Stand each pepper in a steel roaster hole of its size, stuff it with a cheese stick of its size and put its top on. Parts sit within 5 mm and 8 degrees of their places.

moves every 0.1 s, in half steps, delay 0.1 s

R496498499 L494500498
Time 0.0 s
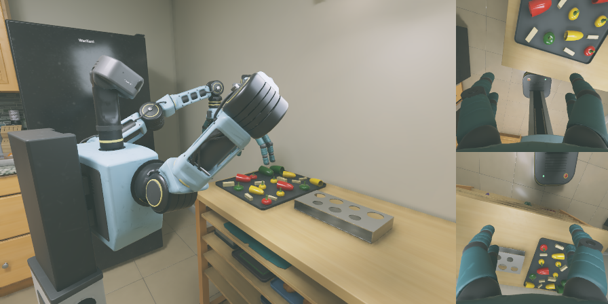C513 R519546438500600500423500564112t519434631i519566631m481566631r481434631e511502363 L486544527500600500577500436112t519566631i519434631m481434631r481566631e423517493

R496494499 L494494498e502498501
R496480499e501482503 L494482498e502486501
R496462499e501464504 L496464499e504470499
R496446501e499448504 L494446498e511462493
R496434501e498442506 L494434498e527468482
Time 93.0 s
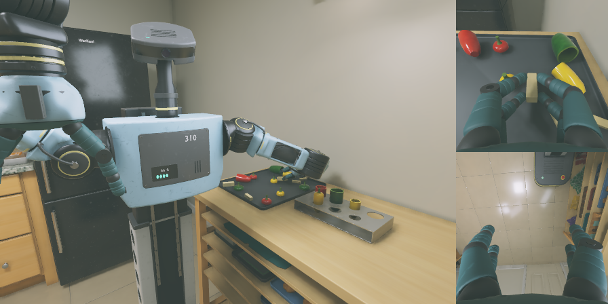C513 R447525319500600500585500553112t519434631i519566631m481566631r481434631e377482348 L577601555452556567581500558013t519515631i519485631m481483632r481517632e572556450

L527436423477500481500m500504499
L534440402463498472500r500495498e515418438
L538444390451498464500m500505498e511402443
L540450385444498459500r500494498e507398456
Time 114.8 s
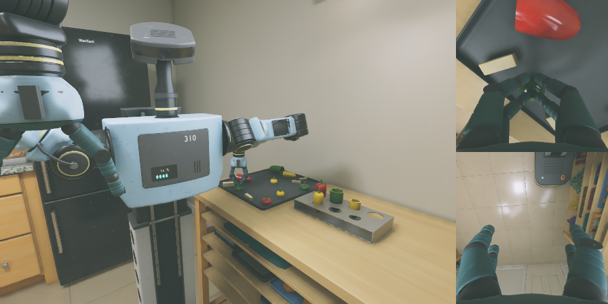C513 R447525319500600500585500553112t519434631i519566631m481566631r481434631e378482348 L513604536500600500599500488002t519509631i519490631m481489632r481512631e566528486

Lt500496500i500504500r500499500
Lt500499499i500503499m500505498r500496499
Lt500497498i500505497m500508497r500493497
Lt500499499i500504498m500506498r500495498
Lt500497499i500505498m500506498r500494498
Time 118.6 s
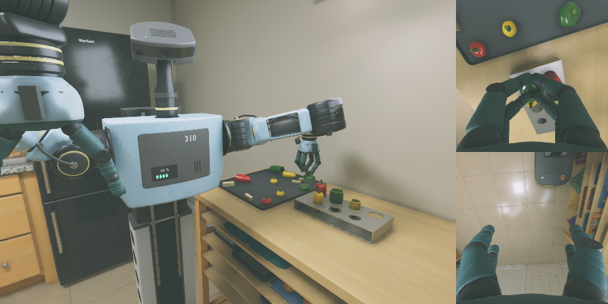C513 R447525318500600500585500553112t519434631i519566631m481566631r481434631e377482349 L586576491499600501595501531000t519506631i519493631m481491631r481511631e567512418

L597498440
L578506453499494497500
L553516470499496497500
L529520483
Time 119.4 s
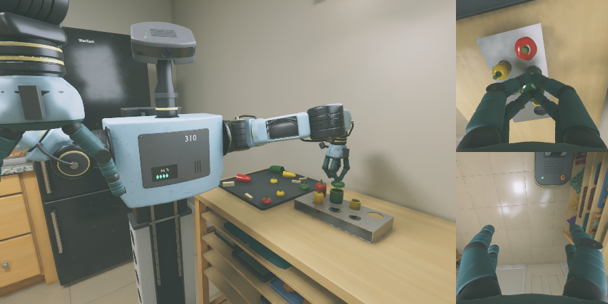C513 R447525319500600500585500553112t519434631i519566631m481566631r481434631e377482349 L607578478500600500592500539000t519506631i519493631m481491631r481511631e566516414

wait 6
L497506503
L497516503
L497522503
L497524501
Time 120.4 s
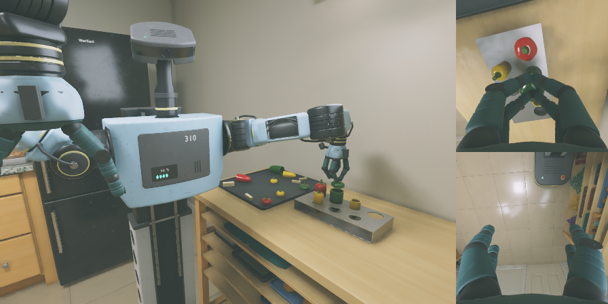C513 R447525318500600500585500553112t519434631i519566631m481566631r481434631e377482349 L607579478500600500592500539000t519506631i519493630m481491631r481511631e566516414

L497522501
L497518501i500503499
Lt500502500i500500499m500502499r500497499
Lt500508501i500494501m500497500r500502500
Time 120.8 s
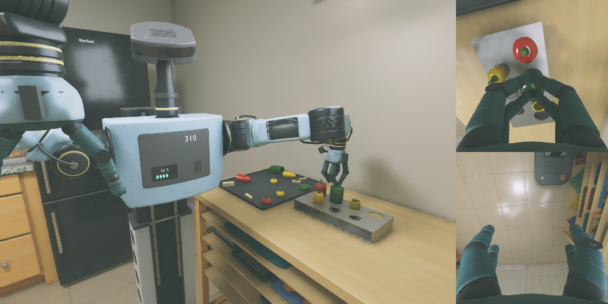C513 R447525319500600500585500553112t519434631i519566631m481566631r481434631e377482349 L607583478500600500592500539000t519506631i519493630m481491631r481511631e567517414

Lt500511501i500490501m500493500r500506500
Lt500510500i500490501m500492500r500506500
Lm500494500
Lt500502500i500497500m500497500
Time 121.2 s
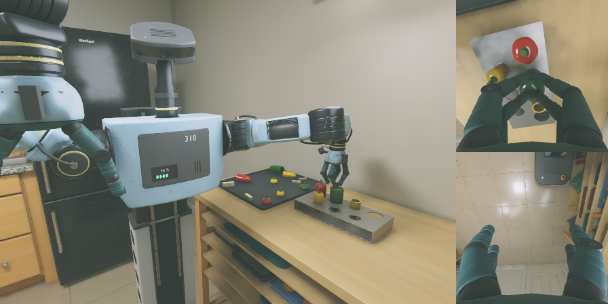C513 R447525319500600500585500553112t519434631i519566631m481566631r481434631e377482349 L607584478500600500592500539014t519516631i519485631m481486631r481515631e567518414

hold
Lt500499500
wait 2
L499488502
L499478504t500502500i500498500m500498500r500502500
L497470509
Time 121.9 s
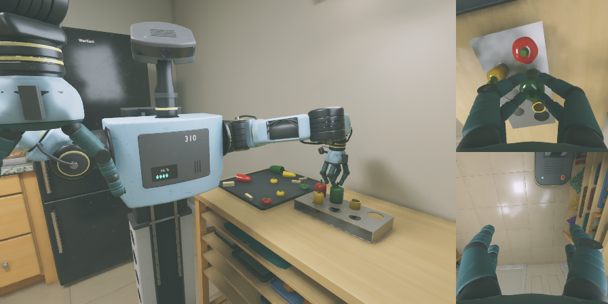C513 R447525319500600500585500553112t519434631i519566631m481566631r481434631e377482349 L607583478500600500592500539019t519517631i519482631m481483631r481518631e567518414

L493472519
L487480542499496502500
L480490565499492502500
L472502592501484503500
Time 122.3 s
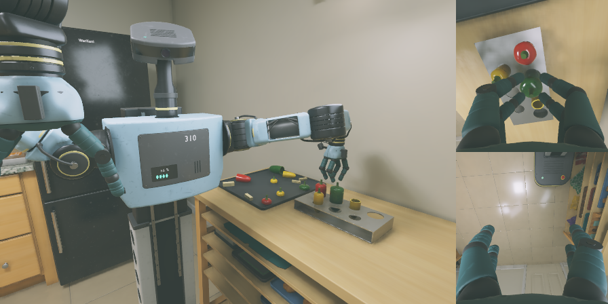C513 R447525318500600500585500553112t519434631i519566631m481566631r481434631e377482349 L606579481500600500592500539022t519519631i519481631m481481631r481519631e567516416

L468510612503478503500
L464516623503472503500
L462520627503468503500
L462522627505466504500
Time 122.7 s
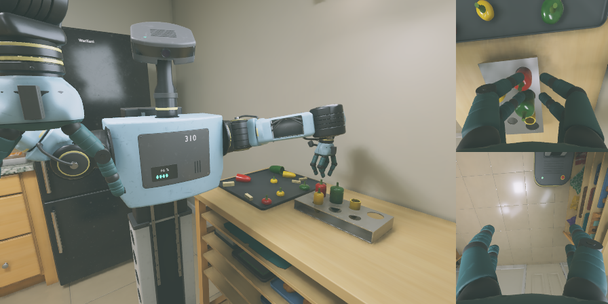C513 R447525319500600500585500553112t519434631i519566631m481566631r481434631e377482349 L602580498498600501587502550022t519519631i519481631m481481631r481519631e573517428

L462522627505466504500
L461522626505466504500
L461522626506466502500
L462522627508466503500
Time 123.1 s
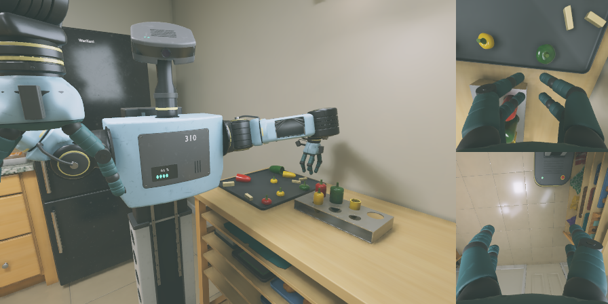C513 R447525319500600500585500553112t519434631i519566631m481566631r481434631e377482348 L595584520495600502575503566022t519519631i519481631m481481631r481519631e577520446

L463522625508466503500
L464526623508468503500
L465528619506470502500
L470532606506478500500
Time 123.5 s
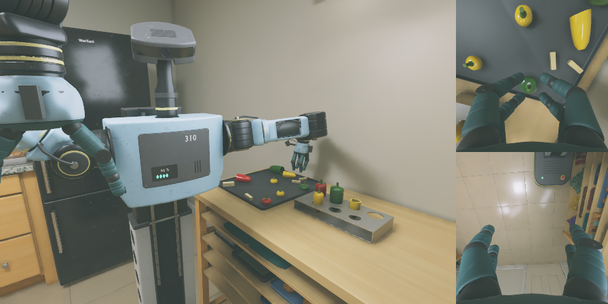C513 R447525319500600500585500553112t519434631i519566631m481566631r481434631e377482348 L589588541492600503560502580022t519519631i519481631m481481631r481519631e575524466

L474534586504484499500
L483534555
L491530531
L498520512
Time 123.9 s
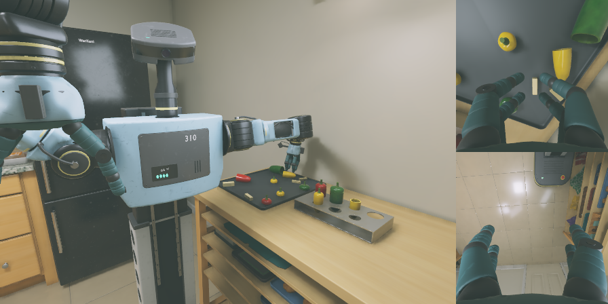C513 R447525319500600500585500553112t519434631i519566631m481566631r481434631e377482348 L585594557490599504551502586022t519519631i519481631m481481631r481519631e569529482

hold
hold
hold
L498508499
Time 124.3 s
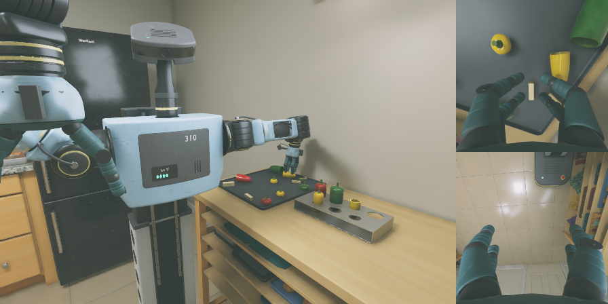C513 R447525319500600500585500553112t519434631i519566631m481566631r481434631e377482348 L585597559491599505551501586022t519519631i519481631m481481631r481519631e568529484

L498518499
L498536499500498500500
L498548499501496498500
L496552499
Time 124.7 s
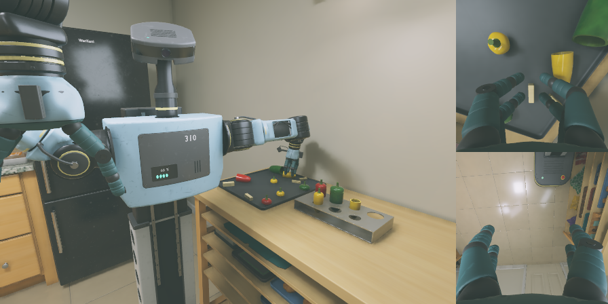C513 R447525319500600500585500553112t519434631i519566631m481566631r481434631e377482348 L585601559491599505551501586022t519519631i519481631m481481631r481519631e568530484

L496546501
L496534499
L498524499
hold
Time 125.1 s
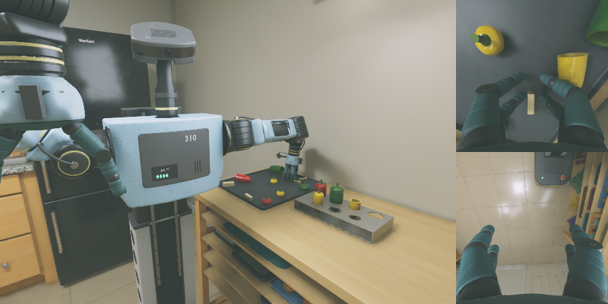C513 R447525319500600500585500553112t519434631i519566631m481566631r481434631e377482348 L584609558491600505550500587022t519519631i519481631m481481631r481519631e566531486

hold
hold
Lt500495500i500505500m500505500r500495500
hold
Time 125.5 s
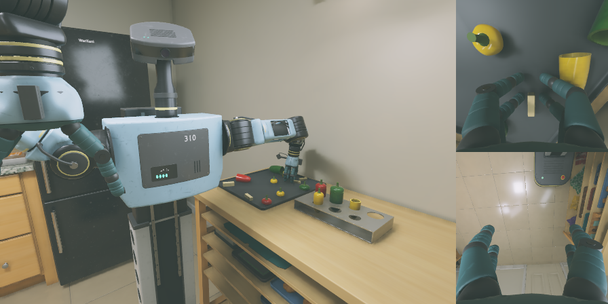C513 R447525319500600500585500553112t519434631i519566631m481566631r481434631e377482348 L584610558492600505550500587022t519519631i519481631m481481631r481520631e566531487

Lt500495500i500505500
Lt500495500i500505500m500505500r500495500
Lt500499500i500501500m500501500r500499500
Lt500496499i500506498m500506498r500494498
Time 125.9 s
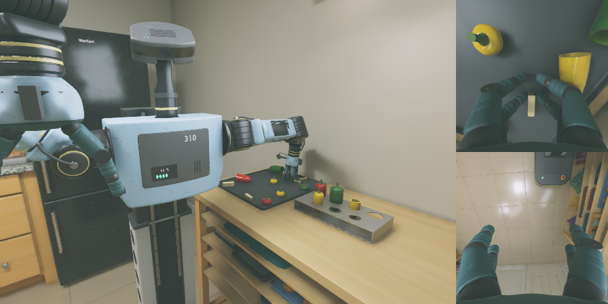C513 R447525319500600500585500553112t519434631i519566631m481566631r481434631e377482348 L584610558492600505550500587010t519513631i519486631m481486631r481515631e566531487

Lt500496499i500507498m500507498r500493498
Lt500496499r500493498
Lt500498499
hold
